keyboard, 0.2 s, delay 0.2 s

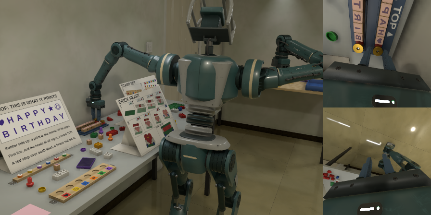R 631 288 1623, 0 100 1, 6 1 -100, 31. L -396 591 1838, -1 100 -1, -84 0 54, 32. Base. Camera 633, 1 27 96, 100 -2 0

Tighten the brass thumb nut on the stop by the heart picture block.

L> a2 q20
